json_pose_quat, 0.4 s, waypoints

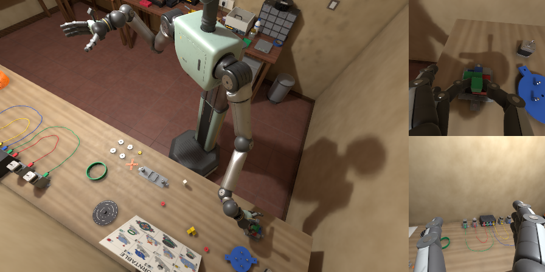R 512 -396 577, 98 19 -7, 20 -97 14, 126, tips 0 -75 145, 23 74 147, 0 74 147, -23 74 147. L 266 785 74, -34 68 -65, 90 43 -3, 14, tips 0 17 144, 23 -78 145, 0 -15 146, -23 -78 145. Base. Camera 623 587 1153, -40 -33 -86, -77 63 12
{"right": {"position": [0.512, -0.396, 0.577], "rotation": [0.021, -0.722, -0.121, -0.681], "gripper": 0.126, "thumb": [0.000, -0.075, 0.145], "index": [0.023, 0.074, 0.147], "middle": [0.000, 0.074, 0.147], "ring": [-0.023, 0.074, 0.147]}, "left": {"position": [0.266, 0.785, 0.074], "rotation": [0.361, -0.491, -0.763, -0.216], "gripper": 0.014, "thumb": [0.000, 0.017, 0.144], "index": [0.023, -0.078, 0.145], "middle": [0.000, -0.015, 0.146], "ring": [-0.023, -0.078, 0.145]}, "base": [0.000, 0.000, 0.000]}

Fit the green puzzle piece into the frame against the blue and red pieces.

{"right": {"position": [0.512, -0.397, 0.577]}, "left": {"position": [0.266, 0.786, 0.066], "rotation": [0.364, -0.491, -0.762, -0.216], "gripper": 0.000, "thumb": [0.000, 0.001, 0.137], "middle": [0.000, 0.007, 0.136]}}
